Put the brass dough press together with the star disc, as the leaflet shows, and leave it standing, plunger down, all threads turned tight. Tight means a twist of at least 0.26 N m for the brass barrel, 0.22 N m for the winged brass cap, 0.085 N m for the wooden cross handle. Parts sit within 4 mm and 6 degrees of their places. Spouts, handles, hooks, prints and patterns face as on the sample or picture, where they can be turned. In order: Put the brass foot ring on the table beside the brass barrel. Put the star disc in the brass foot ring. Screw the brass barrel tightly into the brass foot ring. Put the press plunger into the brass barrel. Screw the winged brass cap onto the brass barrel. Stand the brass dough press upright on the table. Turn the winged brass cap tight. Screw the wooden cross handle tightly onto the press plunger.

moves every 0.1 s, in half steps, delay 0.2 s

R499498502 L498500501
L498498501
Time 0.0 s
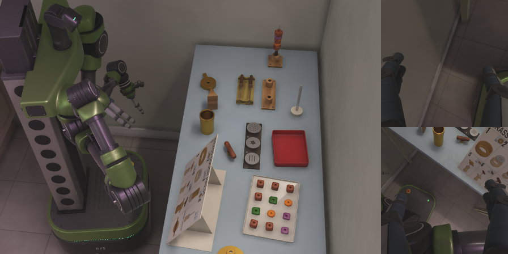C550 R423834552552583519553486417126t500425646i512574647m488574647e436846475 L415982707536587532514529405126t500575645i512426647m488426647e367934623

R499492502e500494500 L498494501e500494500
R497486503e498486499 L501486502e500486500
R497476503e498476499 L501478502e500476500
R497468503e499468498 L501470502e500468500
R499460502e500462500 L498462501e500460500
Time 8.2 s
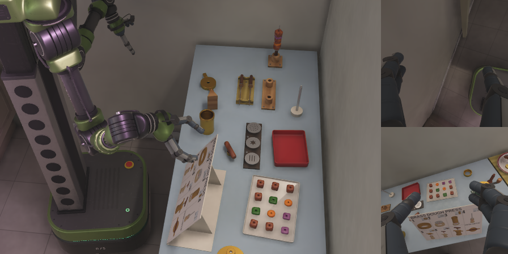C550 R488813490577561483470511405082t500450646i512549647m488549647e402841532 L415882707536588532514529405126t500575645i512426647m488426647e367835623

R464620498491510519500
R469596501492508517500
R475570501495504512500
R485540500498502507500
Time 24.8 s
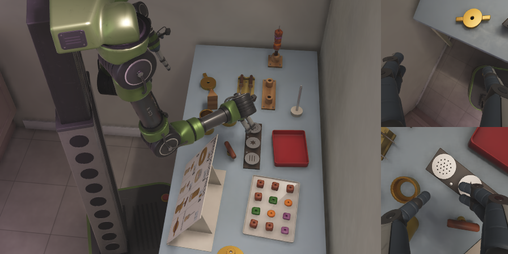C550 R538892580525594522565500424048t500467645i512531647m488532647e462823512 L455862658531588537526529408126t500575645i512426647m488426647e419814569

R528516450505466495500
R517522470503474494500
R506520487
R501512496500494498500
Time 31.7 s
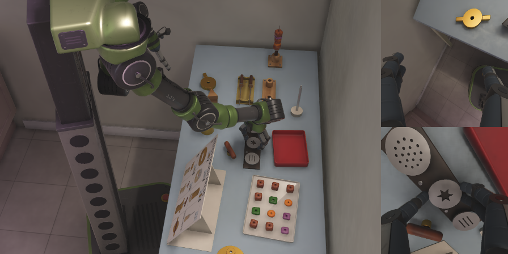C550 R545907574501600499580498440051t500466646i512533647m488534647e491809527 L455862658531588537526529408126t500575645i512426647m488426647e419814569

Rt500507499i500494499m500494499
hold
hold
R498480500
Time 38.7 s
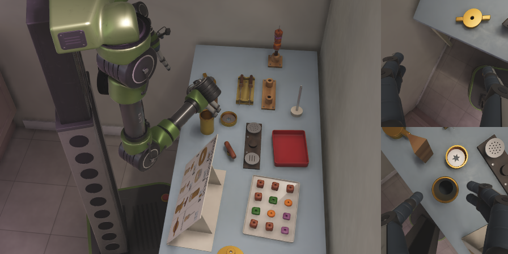C550 R498878594522593528579500439074t500454646i512545647m488545647e445824500 L455862658531588537526529408126t500575645i512426647m488426647e419814569

R505522507473500520500
R507528509470500524500
R507534507470500524500
R505542505473500520500
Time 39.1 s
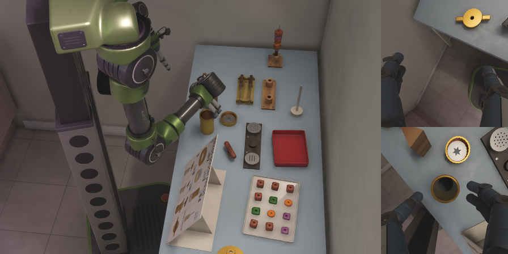C550 R498882595512598516580500439074t500454646i512545647m488545647e451824508 L455862658531588537526529408126t500575645i512426647m488426647e419814569

R502546502479500515500
R500548502486500510500
R498542500491500507500
R498528500
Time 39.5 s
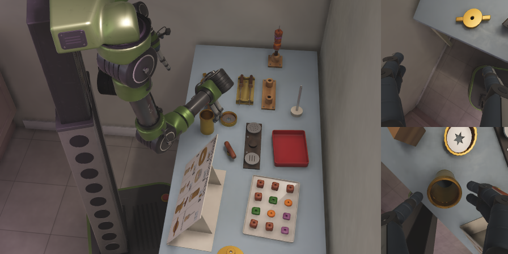C550 R499891595501600502579500439074t500454646i512545647m488545647e458823517 L455862658531588537526529408126t500575645i512426647m488426647e419814569

hold
hold
R498500498500500500500
hold
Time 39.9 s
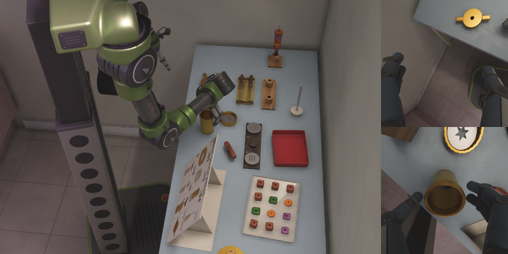C550 R499893595500600500580500439074t500454646i512545647m488545647e459822518 L455862658531588537526529408126t500575645i512426647m488426647e419814569

Rt500504500i500496500m500496500
Rt500512500i500488500m500488500
Rm500488500
Rt500512500i500488500m500488500
Rt500503499i500498499m500498499
Rt500513497i500492498m500491498
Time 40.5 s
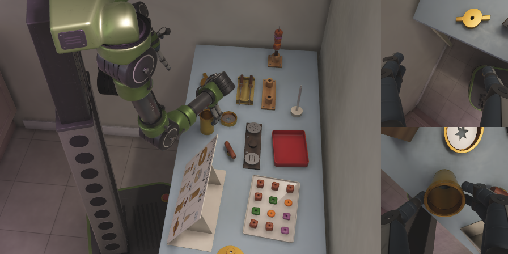C550 R499893595500600500580500439052t500465646i512533647m488534647e459822518 L455862658531588537526529408126t500575645i512426647m488426647e419814569

Rt500526491i500482495m500481495
Rt500533487i500475493m500474493
Rt500531488
Rt500532488i500472492m500471491
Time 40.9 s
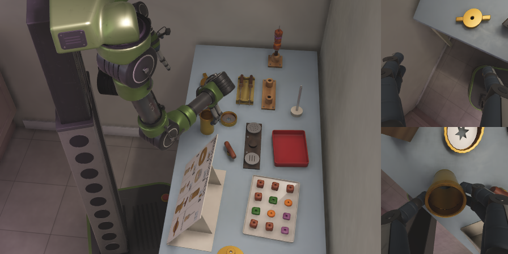C550 R499893595500600500580500439048t500468644i512533646m488534646e459822518 L455862658531588537526529408126t500575645i512426647m488426647e419814569

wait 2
R500474498
R504450501500496500500
R526438514500484500500
R550440530498470500500
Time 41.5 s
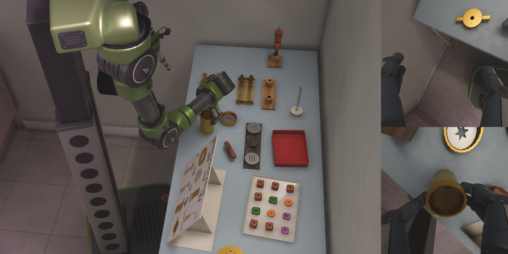C550 R499889595500600500580500440048t500468644i512533646m488534646e459822518 L455862658531588537526529408126t500575645i512426647m488426647e419814569

R570456541498460498500
R580472545498454498500
R578486543498454498500
R573494540498456498500
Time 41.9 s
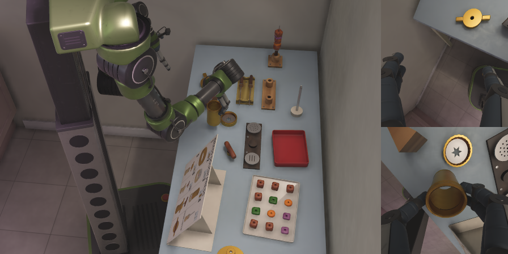C550 R511883602501600499592499460048t500468644i512533646m488534646e469818529 L455862658531588537526529408126t500575645i512426647m488426647e419814569

R554498531498464498500
R535504520498472498500
hold
R506500501500492498500
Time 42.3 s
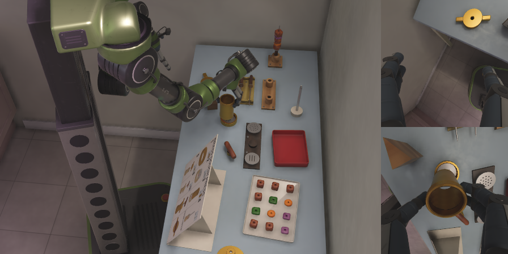C550 R520884607502600499598498479048t500468644i512533646m488534646e480810540 L455862658531588537526529408126t500575645i512426647m488426647e419814569

R500496498
hold
hold
R496510499
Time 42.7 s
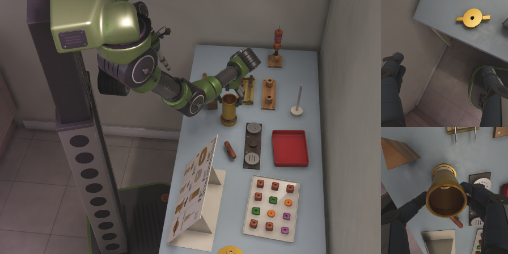C550 R521884607503600499598497482048t500468644i512533646m488534646e481809542 L455862658531588537526529408126t500575645i512426647m488426647e419814569

R496524499
R496532499
R498528498
R498520498
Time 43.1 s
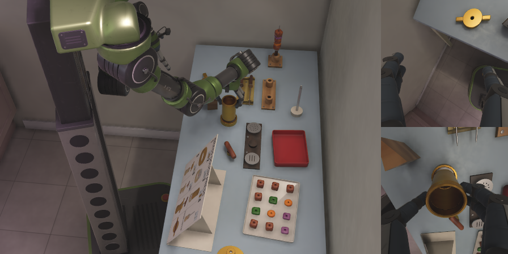C550 R521888607503600498598497482048t500468644i512533646m488534646e482808543 L455862658531588537526529408126t500575645i512426647m488426647e419814569

R497514495
hold
R497504495
hold
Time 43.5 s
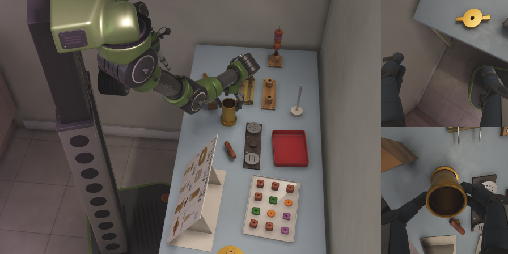C550 R521890608503600499598497482048t500469644i512533646m488534646e482807543 L455862658531588537526529408126t500575645i512426647m488426647e419814569

hold
R498506498500546500500
R498508498500592500500
R498510498500630500500
R498510498500640500500
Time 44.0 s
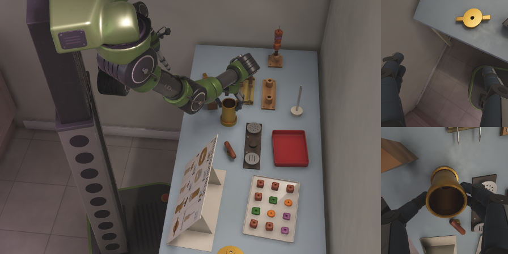C550 R521891608503600498593496462048t500468644i512532646m488534646e480809540 L455862658531588537526529408126t500575645i512426647m488426647e419814569

R498510498500642500500
R498510498500642500500
R498510498500640500500t500531490m500470491
R496508497502632500500
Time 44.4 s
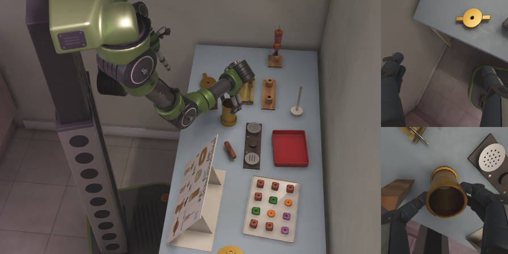C550 R521891608501600496536496407048t500469644i512533646m488534646e471817531 L455862658531588537526529408126t500575645i512426647m488426647e419814569

R496498497502596500500
R496486499502548500500
R496484501500480500500
R498484502500424498500
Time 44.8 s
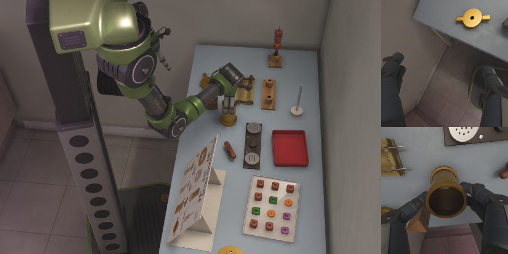C550 R522891608498600497478496402048t500468644i512532646m488534646e465820526 L455862658531588537526529408126t500575645i512426647m488426647e419814569

R498486502500384498500
R496488499502366500500
R496490499502360502500
R498492500502360502500
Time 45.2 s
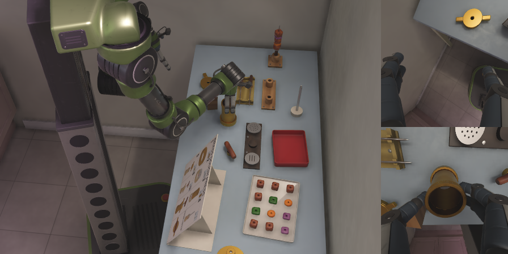C550 R521890608501600495530495405048t500468645i512532646m488533646e470817529 L455862658531588537526529408126t500575645i512426647m488426647e419814569

R498492500502360500500
R496494497502362502500
R494502497500396502500
R495514495500444502500
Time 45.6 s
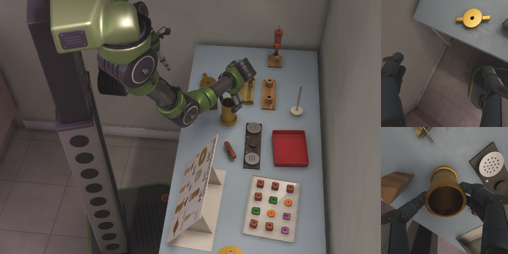C550 R521890608503600498586496448048t500467645i512532646m488533646e479811539 L455862658531588537526529408126t500575645i512426647m488426647e419814569

R496516497500516500500
R498512498500578500500
R498512498498620500500
R500510498498638500500
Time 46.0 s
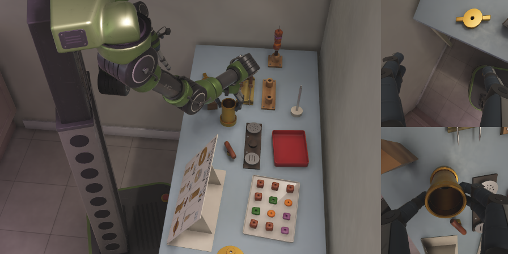C550 R521891608503600499596497472048t500468645i512531646m488533646e481809541 L455862658531588537526529408126t500575645i512426647m488426647e419814569

R500510498500642500500
R498510498500644500500
R498510498500642500500
R498510498500638498500
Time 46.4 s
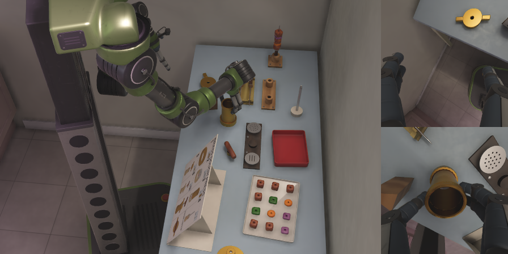C550 R521891608501600496550496413048t500468644i512532646m488533646e472816531 L455862658531588537526529408126t500575645i512426647m488426647e419814569

R498500500502606498500
R498488502
R498484502502494500500
R498484502500434500500
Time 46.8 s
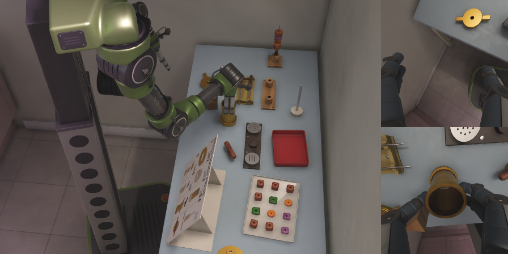C550 R521891608498600497477497403048t500468645i512532646m488533646e465820526 L455862658531588537526529408126t500575645i512426647m488426647e419814569

R498486500500390500500
R496488499502370500500
R496490499502362500500
R498490500502360500500
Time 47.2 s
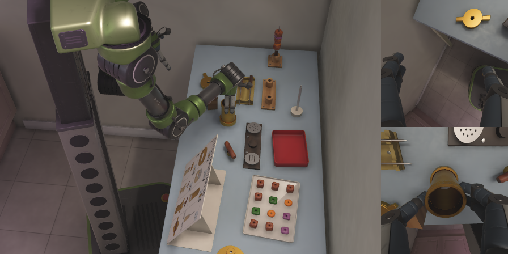C550 R521890608500600495517496401048t500467645i512531646m488533646e470818529 L455862658531588537526529408126t500575645i512426647m488426647e419814569

R498492500502360500500
R498492500502360502500
R496500497500388502500
R496512497500432502500
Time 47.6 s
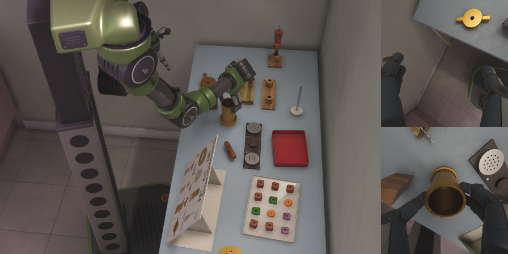C550 R521890607503600497583496445048t500467645i512531646m488533646e479811538 L455862658531588537526529408126t500575645i512426647m488426647e419814569

R495518495
hold
hold
hold
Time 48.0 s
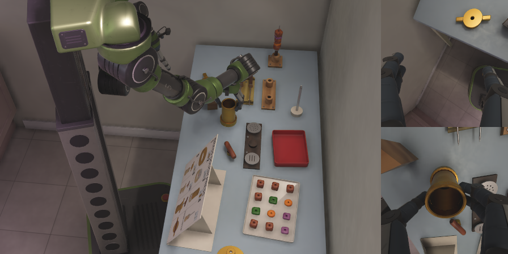C550 R521891608503600499598497482048t500468645i512531646m488533646e483807544 L455862658531588537526529408126t500575645i512426647m488426647e419814569

hold
R497510495498548498500
R498510498498594498500
R498510498500630498500
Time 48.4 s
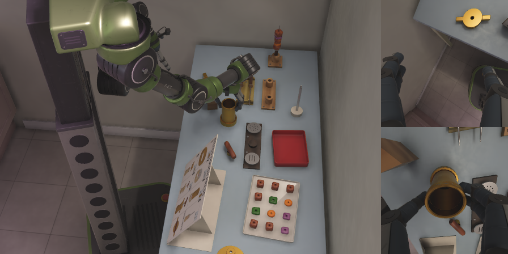C550 R521891608502600499598497482048t500468645i512531646m488533646e482807543 L455862658531588537526529408126t500575645i512426647m488426647e419814569

R498510498500640500500
R498510498500642500500
R498510498500642500500
R498510498500642500500
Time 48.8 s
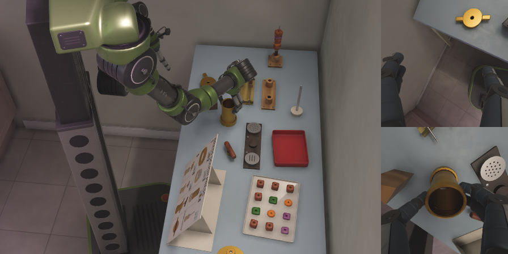C550 R521891608502600497563496422048t500468644i512531646m488533646e474815533 L455862658531588537526529408126t500575645i512426647m488426647e419814569

R498510498500634498500
R498498500502598498500
R498484502502550498500
R497482504500482500500
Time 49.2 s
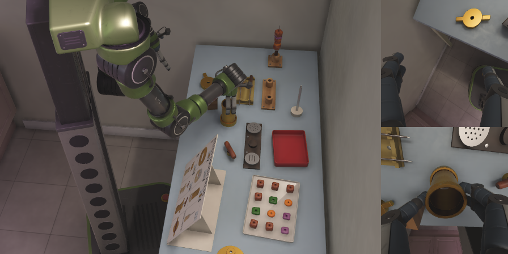C550 R522891607498600496482496402048t500468644i512531646m488533646e466819526 L455862658531587537526529408126t500575645i512426647m488426647e419814569

R498484502500424500500
R498486502500384500500
R496490499502366500500
R496490499502360500500
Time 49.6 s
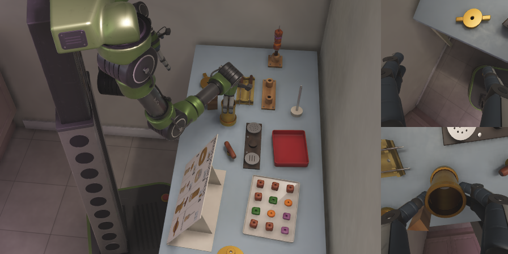C550 R521890608499600495511496401048t500467645i512531646m488533646e468818528 L455862658531588537526529408126t500575645i512426647m488426647e419814569

R496492499502360500500
R496492499502360500500
R496494497502364502500
R496502497500396502500
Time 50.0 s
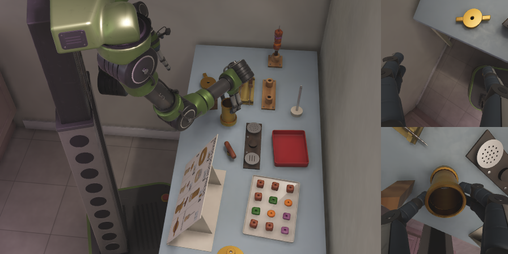C550 R521890608503600497580496440048t500467645i512531646m488533646e477813536 L455862658531588537526529408126t500575645i512426647m488426647e419814569

R497516495500444502500
R496518497500516500500
R498512498500578500500
R498512498500620500500
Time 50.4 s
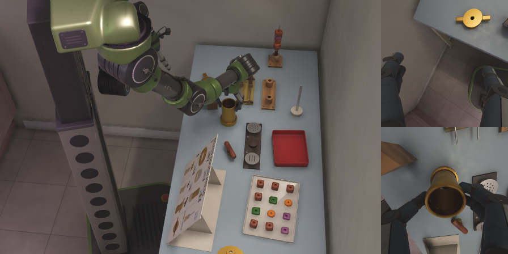C550 R521891608503600499598497480048t500468645i512531646m488533646e482807543 L455862658531588537526529408126t500575645i512426647m488426647e419814569

R498510498498638500500
R498510498498642500500
R496510497500644500500
R496510497500642498500
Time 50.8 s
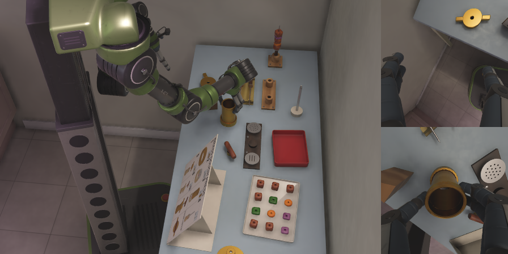C550 R521891608502600497566496425048t500468644i512531646m488533646e475814534 L455862658531587537526529408126t500575645i512426647m488426647e419814569

R496510497500638498500
R496500499502606498500
R498486502
R495482503500494500500
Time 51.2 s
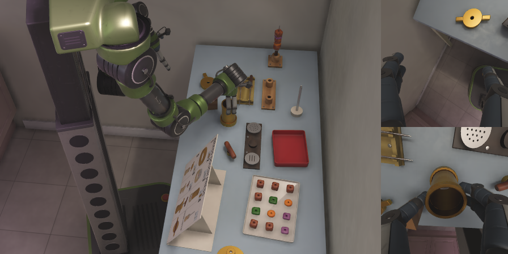C550 R522891607499600496491496400048t500468644i512531646m488533646e466819526 L455862658531588537526529408126t500575645i512426647m488426647e419814569

R498484502500434500500
R498486502500390500500
R496490499502370500500
R496490499502362500500
